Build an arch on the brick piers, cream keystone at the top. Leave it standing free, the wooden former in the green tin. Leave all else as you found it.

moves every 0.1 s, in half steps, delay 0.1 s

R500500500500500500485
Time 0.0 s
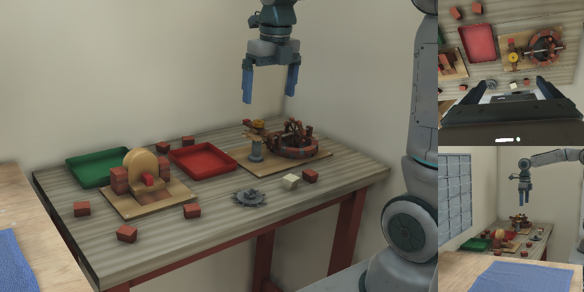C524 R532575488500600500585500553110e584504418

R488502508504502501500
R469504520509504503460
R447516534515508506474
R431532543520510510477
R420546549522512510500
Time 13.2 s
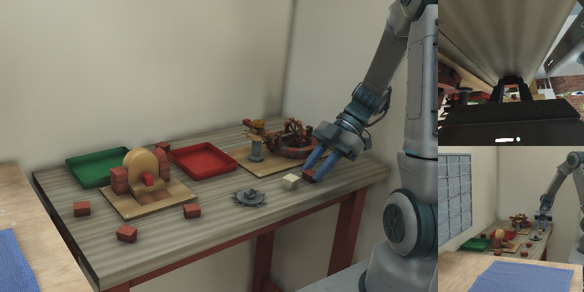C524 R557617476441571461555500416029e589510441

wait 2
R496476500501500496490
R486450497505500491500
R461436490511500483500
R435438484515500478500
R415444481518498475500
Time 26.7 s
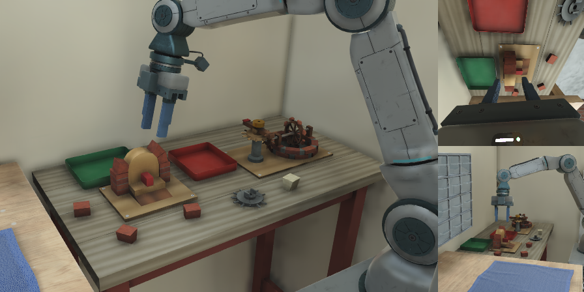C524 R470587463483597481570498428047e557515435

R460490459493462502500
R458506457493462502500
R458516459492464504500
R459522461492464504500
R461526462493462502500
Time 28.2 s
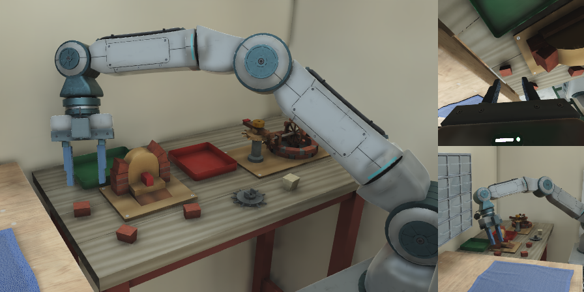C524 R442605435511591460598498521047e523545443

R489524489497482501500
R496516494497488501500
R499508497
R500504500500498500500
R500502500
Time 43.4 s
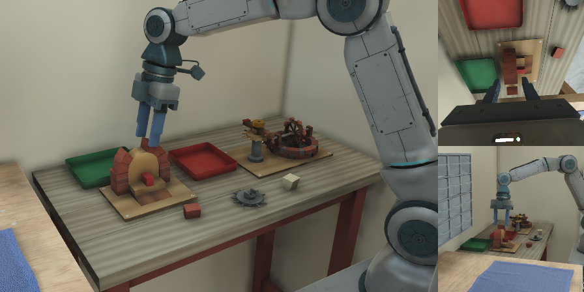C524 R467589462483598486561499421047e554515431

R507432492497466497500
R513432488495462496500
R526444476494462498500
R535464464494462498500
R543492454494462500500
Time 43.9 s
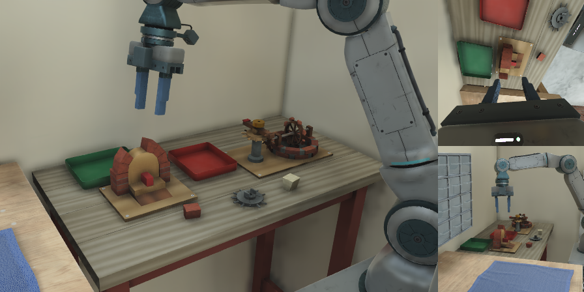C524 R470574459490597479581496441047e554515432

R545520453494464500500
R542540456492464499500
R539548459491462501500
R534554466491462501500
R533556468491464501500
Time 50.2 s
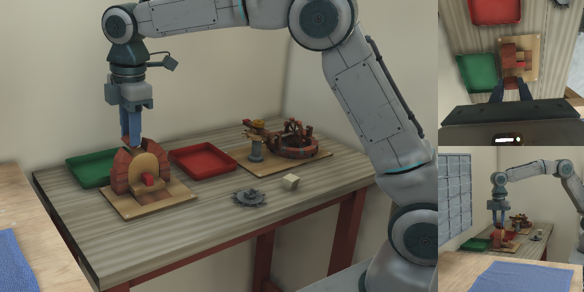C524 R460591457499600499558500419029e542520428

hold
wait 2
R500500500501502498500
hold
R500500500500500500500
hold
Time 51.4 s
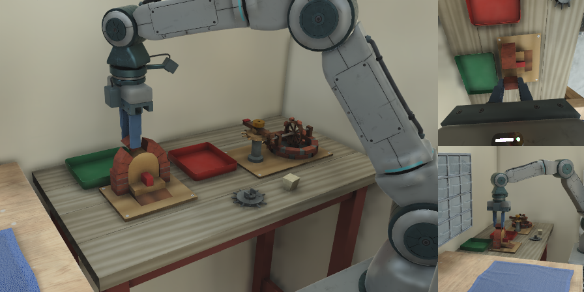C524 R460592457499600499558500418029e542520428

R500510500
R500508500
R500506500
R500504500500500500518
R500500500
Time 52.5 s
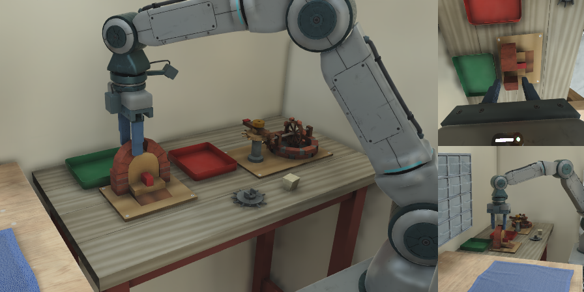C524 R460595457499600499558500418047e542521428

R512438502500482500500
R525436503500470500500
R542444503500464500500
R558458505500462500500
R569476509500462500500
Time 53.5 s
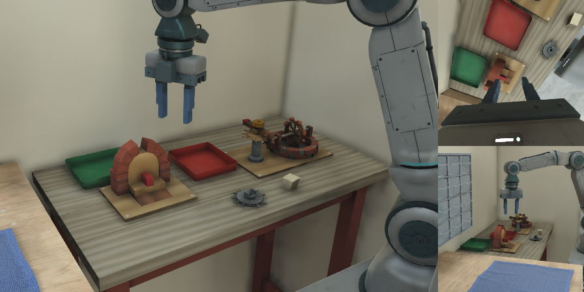C524 R484579460499600500592501461047e564509424

R574520506498462499500
R574524508500462500500
R574526508501460498500
R574528508501460498500
R572530508500462500500
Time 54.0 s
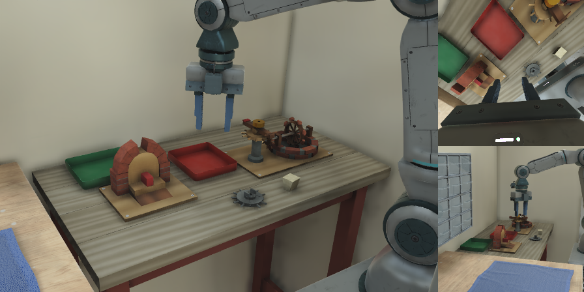C524 R503584462500600499600500495047e577505418

R572530508500462500500
R570530507500462500500
R568532506500460500500
R567536508500460500500
R569538509501462498500
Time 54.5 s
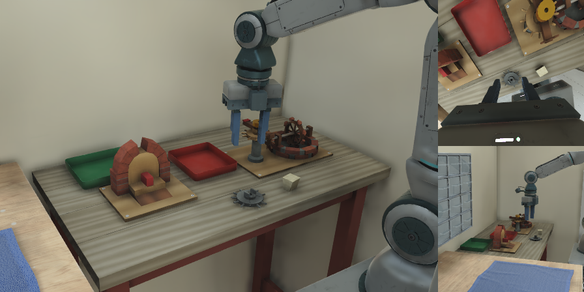C524 R522592464499600500595501530047e586504412

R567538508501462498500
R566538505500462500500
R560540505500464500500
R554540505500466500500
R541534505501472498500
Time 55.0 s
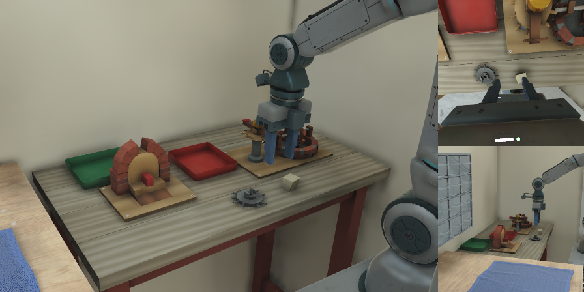C524 R539603466499600500580501560047e591503408

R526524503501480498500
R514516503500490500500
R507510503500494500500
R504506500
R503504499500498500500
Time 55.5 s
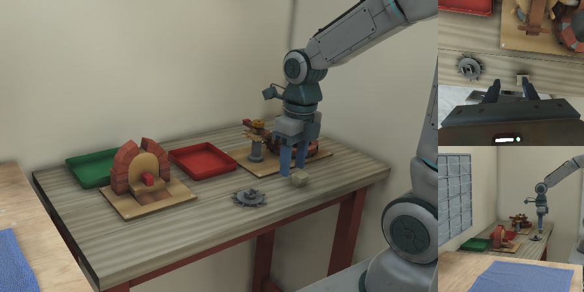C524 R546609467500600500568500573047e592503409

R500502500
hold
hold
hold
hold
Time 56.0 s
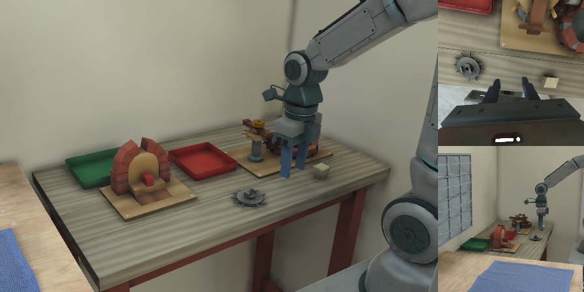C524 R546609467500600500568500573047e592503409

R515492510500504500500
R530486522500508500500
R544490531500510500500
R546498532501510498500
R537502527501508498500
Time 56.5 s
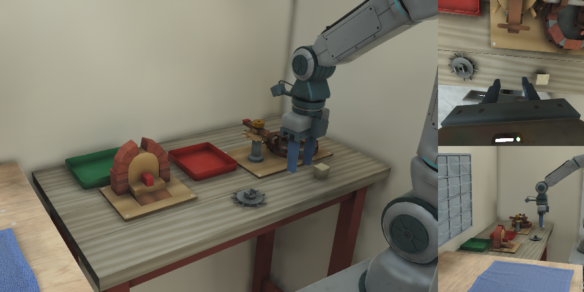C524 R551608470500600500571500570047e593503408

R527506519500506500500
R515508512
R509506505
R503504503
R502504501
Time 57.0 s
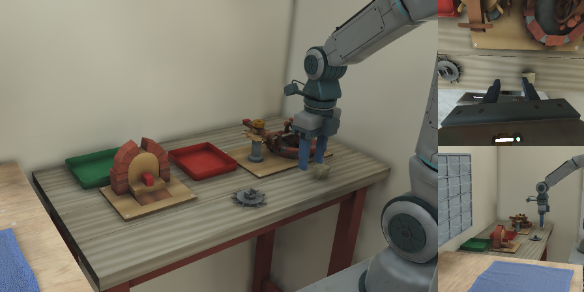C524 R557609475500600500575500567047e592503410

R500502500502502501500
hold
R500500500500500500500
hold
hold
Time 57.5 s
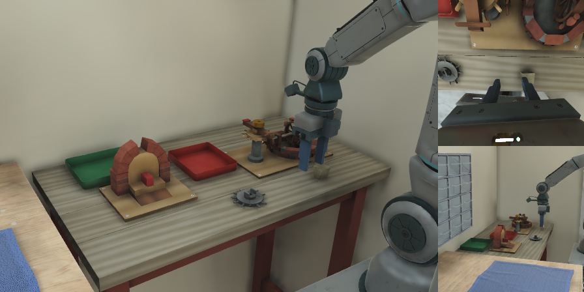C524 R557610475500600500575500566047e592503410

hold
R517492513500504500500
R531486525500506500500
R539490527500508500500
R532502523501506498500
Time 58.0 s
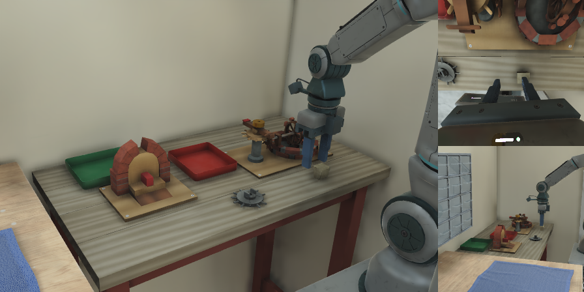C524 R561608478500600500576500565047e592503410

R522508517501504498500
R512508509500502500500
R504506501
R502504501
hold
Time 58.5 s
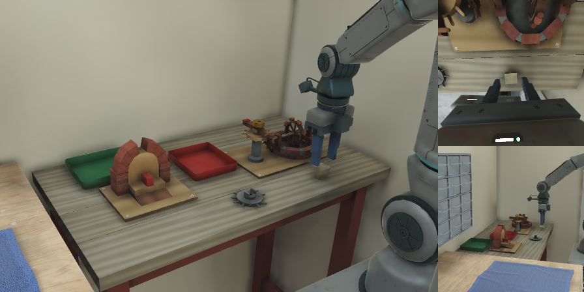C524 R566609481500600500579500562047e592503412

hold
hold
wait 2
R500514500500502500500
R500528500
R500526500
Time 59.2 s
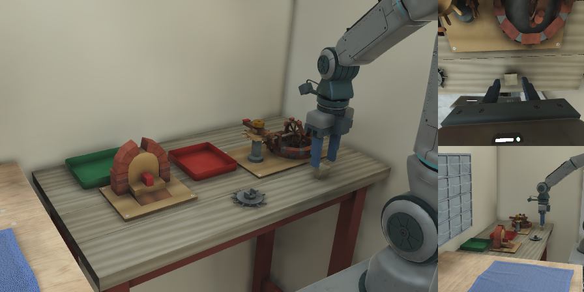C524 R566611481500600500579500561047e591503413

R500516500
R501508498
R500506500
hold
hold
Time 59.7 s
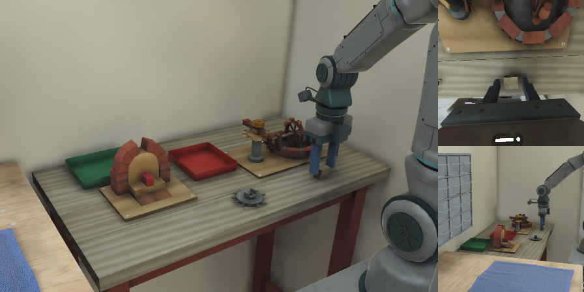C524 R566615481500600500579500561047e590504415

R500498500500500500474
hold
R500500500
hold
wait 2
R492480499500496500490
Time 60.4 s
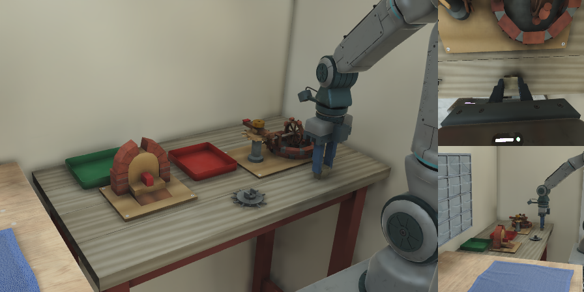C524 R566615481500600500579500561029e590504415

R478462496500490500500
R453454489500478500500
R428458486500468500500
R415462483500462500500
R411466482500460500500
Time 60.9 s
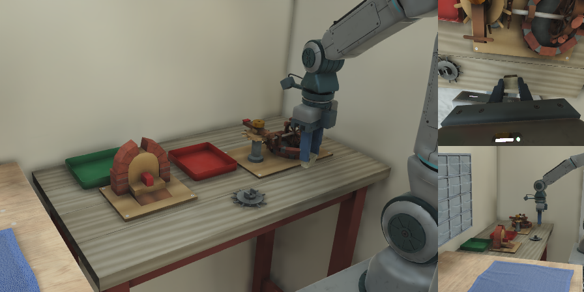C524 R554605479500600500567499574029e591503412

R411470482500460500500
R409470481500462500500
R409470481499462502500
R408472483499460502500
R408474483500460500500
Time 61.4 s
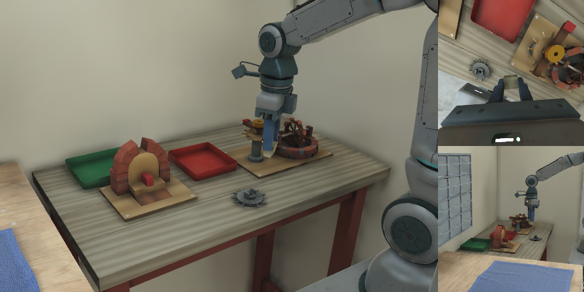C524 R531597474500600500536499593029e586504414

R407474480500462500500
R407472480500462500500
R409474481499462502500
R406476482499460502500
R407476480500460500500
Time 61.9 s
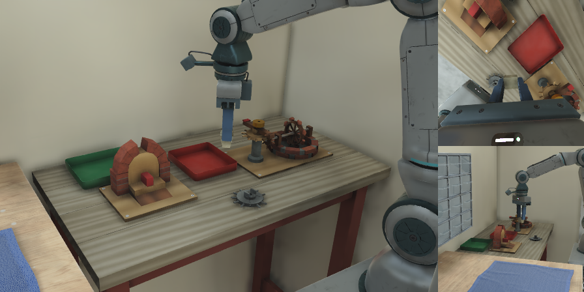C524 R504590468500600500498500600029e574506421

R406478482500462500500
R407480480500462500500
R407480480500462500500
R407482480500462500500
R411484482499464502500
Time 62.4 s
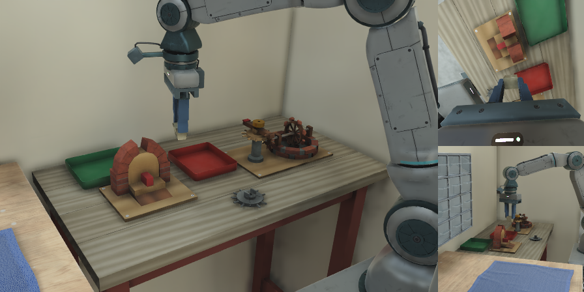C524 R482584463501600501467500594029e562510427

R418488484499466502500
R436494489500474500500
R452502491500480500500
R472504494500488500500
R486504497499494502500
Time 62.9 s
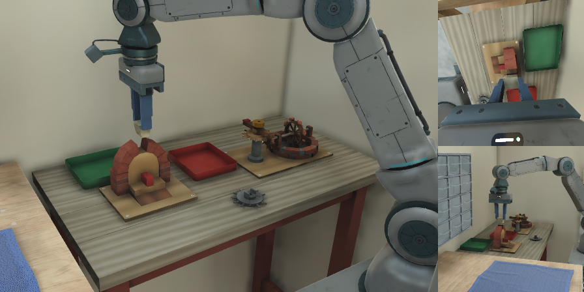C524 R465583460501600500444500583029e548518432

R496504499499496502500
R498502499
hold
R500500500
hold
hold
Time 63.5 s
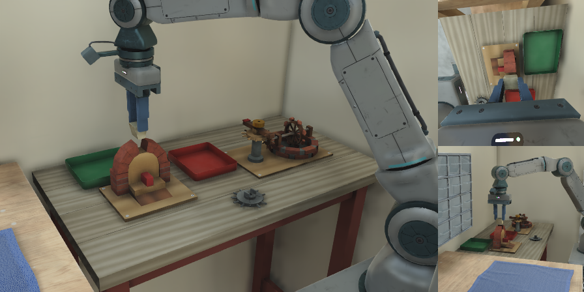C524 R463584460500600500442500582029e547519433

hold
R502512501
R504524501
R504530501
R502524501
R500518500
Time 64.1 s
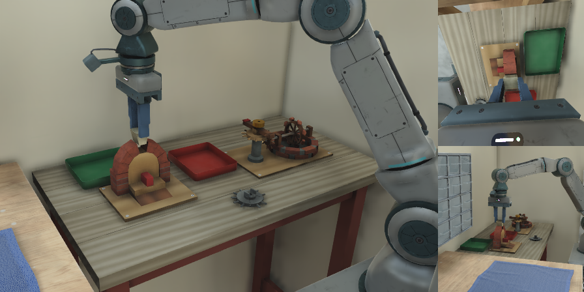C524 R464587460500600500442500582029e547519433

R500512500
R500508500
R500504500500500500518
R500502500
hold
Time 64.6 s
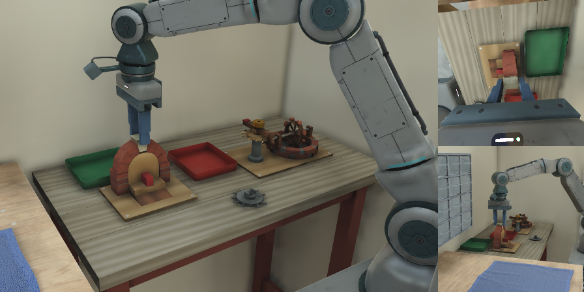C524 R464591460500600500443500582047e546519433

hold
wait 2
R503480499502504501500
R503462499504512501497
R504448495505522504500
R505446493506530507500
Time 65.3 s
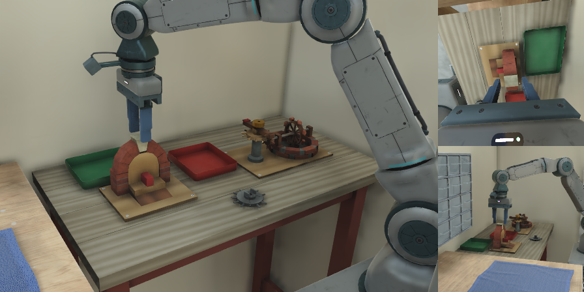C524 R464587460500600501446499584044e547518432

R509444486508534507500
R513446481508536507496
R516450474507536509500
R519454471507536509497
R524458464505536510500
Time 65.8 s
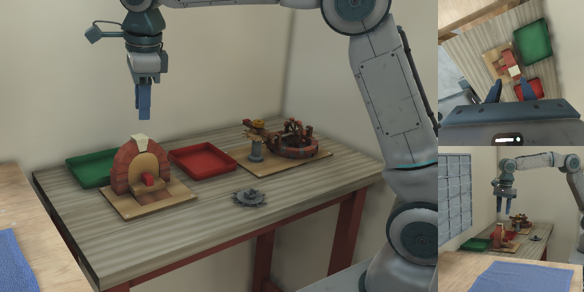C524 R467572455493599509477489597037e556512423

R527468461505536510500
R531486458505536510500
R528504459505536510500
R521528467504536512500
R514544480504536512500
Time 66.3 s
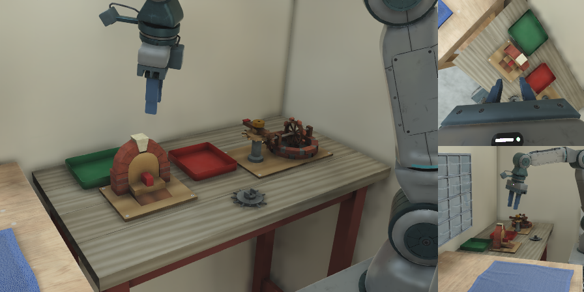C524 R474568445488598517511484598037e568507415

R507554492504536512500
R500558500503536514500
R496558505503536514500
R494556511503536516500
R493556514503534516500
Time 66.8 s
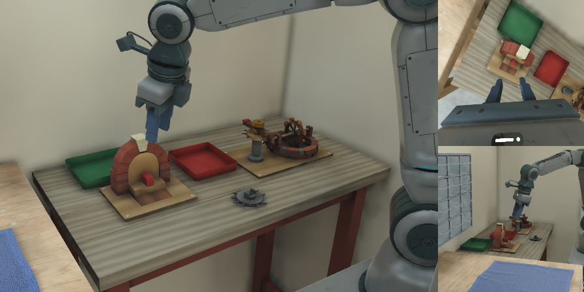C524 R475581443484596524541484590037e569506414

R491556514501534515500
R490556515501534515500
R489556517502534518500
R489550517502532518500
R489546517501528515500
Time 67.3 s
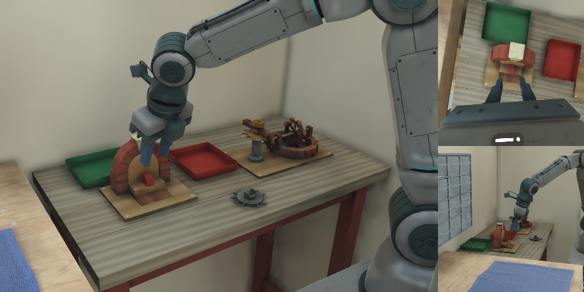C524 R473596447479593531568491572037e565508414

R491536514500522513500
R495524509498516510500
R498514506500510506500
R497508503
R497504501500502500500
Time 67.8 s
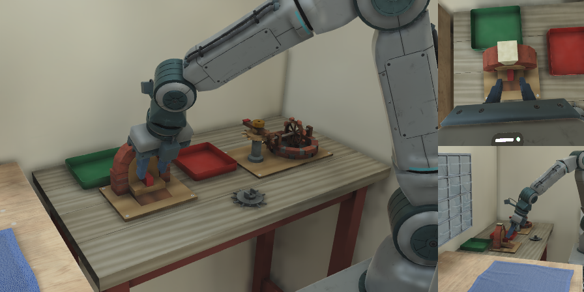C524 R470605450475590535581499559037e560509414

R499502502499502502500
hold
hold
hold
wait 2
R496512505
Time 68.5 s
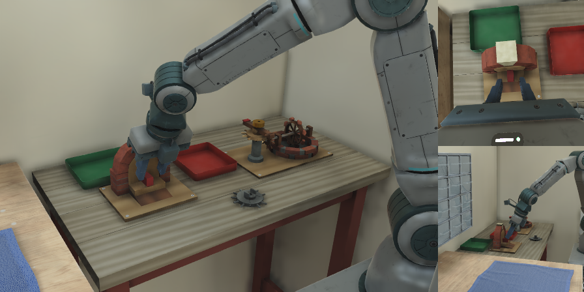C524 R470605451475590536582500558037e560509414

R492526510
R491528512
R495516507
R499506504
R499504502
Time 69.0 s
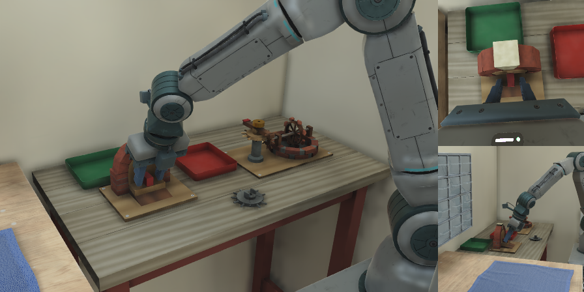C524 R469610453475590536582500558037e556511415

hold
hold
R500500500500500500472
hold
hold
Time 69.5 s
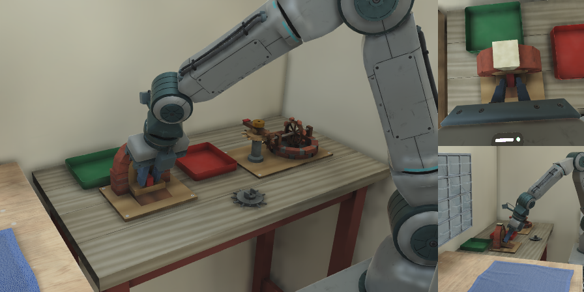C524 R469610453475590536582500558015e556511416

hold
hold
R500500500500500500494
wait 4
R504502495
R508502490
R513504483
R517504478
R522504470
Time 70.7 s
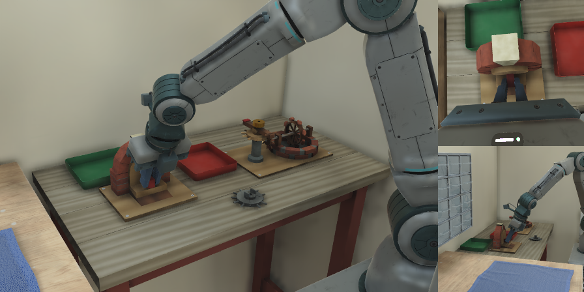C524 R470611451475590536582500558015e557511415

R524500464
R523498466
R519494471
R511478483
R505458493
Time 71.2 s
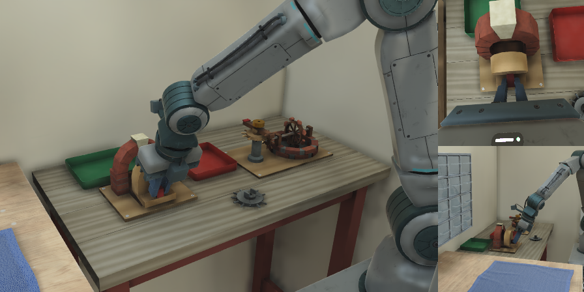C524 R476610442475590536582500558015e563508411

R503432499
R502412501
R500394500500502500500
R495388502
R482392515497506497500
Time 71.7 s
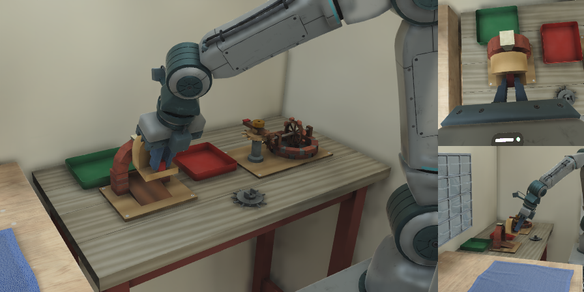C524 R476592442475590536582500557015e571506410

R467404532495508496500
R444436554493510495500
R427468569493512497500
R420504577493512497500
R423532576494510498500
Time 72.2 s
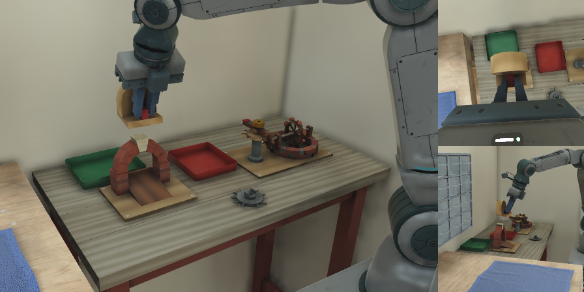C524 R466572451481593532586500551015e562508414

R429554570494510498500
R436570564494510498500
R444586554494510498500
R456594543494510498500
R467598531493510497500
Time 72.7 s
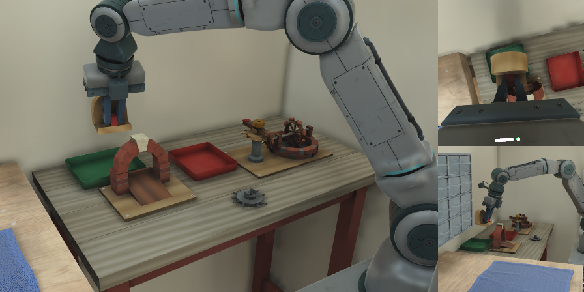C524 R447586469487595528590500543015e538522425

R477596521494510498500
R489580513496508499500
R495560507496506499500
R499536502
R500522500498502499500
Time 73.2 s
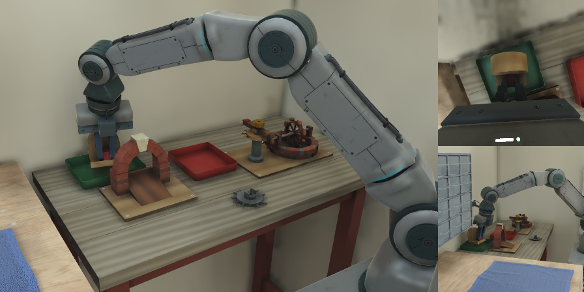C524 R442608474491597524594500535015e528533431

R501510498
R502504501
hold
hold
hold
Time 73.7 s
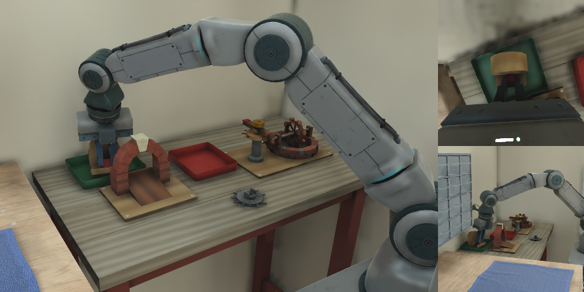C524 R442612474492597523594500535015e527534431

R500500500
R500504500
R500508500
R500508500
R500508500
R500508500
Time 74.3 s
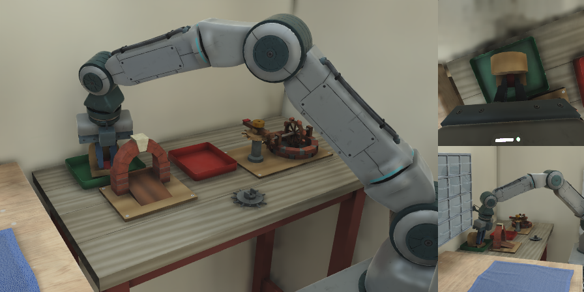C524 R442613474492597523594500535015e526534431

R500500500
hold
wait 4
R500500500500500500521
hold
hold
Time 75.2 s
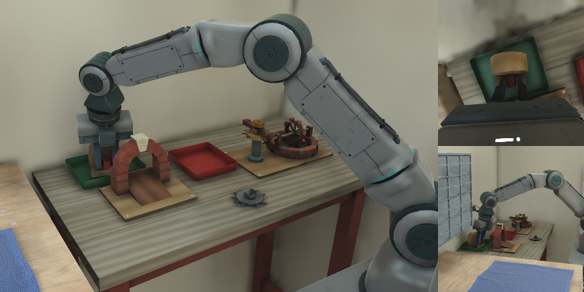C524 R442613474491597523594500535036e526534431

hold
R502496501
R502476494
R505450487500500500508
R508420479
R508406478500500500505
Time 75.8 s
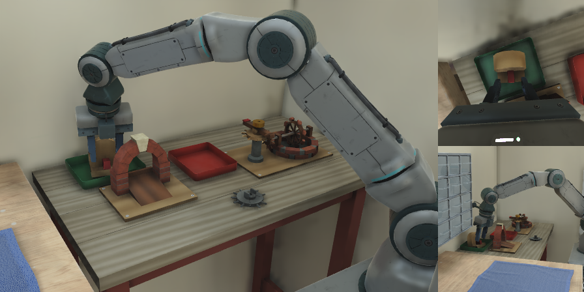C524 R442607472491597523594500535044e528532430

R508410479
R507426481
R504450489
R503470493
R501488498
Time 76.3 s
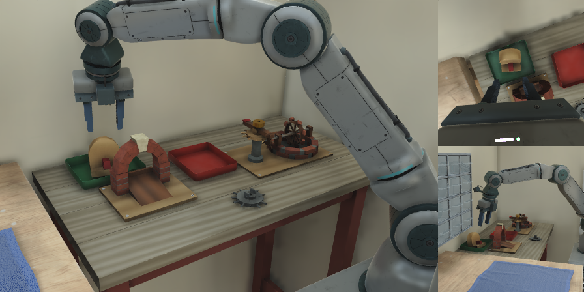C524 R444588468491597523594500535049e532527427

hold
hold
R500500500
hold
hold
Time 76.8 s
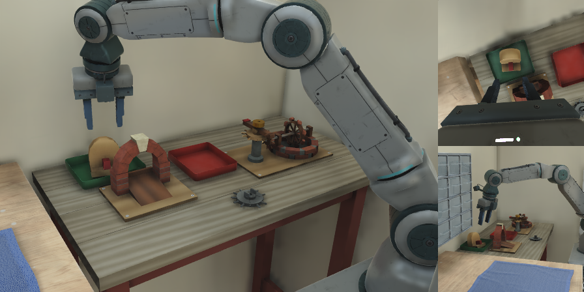C524 R444587468491597523594500535049e532527427

hold
hold
hold
